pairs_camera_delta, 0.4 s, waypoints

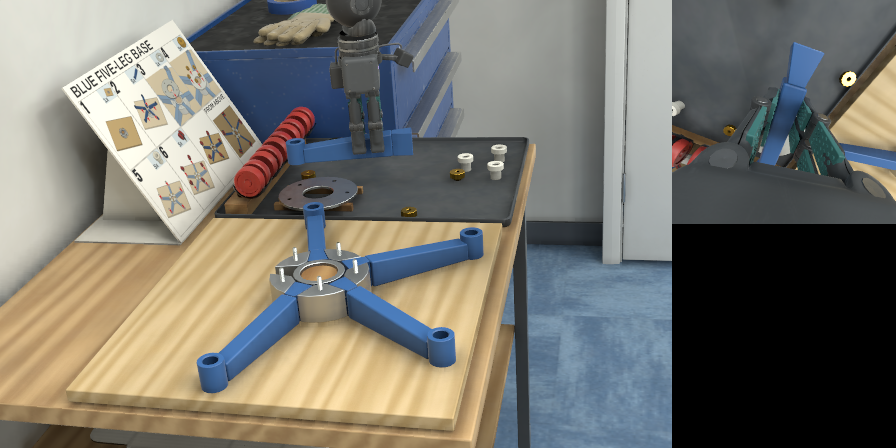R 53 -141 1605, 11 90 42, -5 43 -90, 25. Base. Camera 657, -10 -90 -42

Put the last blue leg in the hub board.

position x=-75 y=+27 z=-128 rotation rx=+0.0 ry=+4.6 rz=+2.6 grip=-25 | base forward=+0 left=+0 turn_left=+0.0
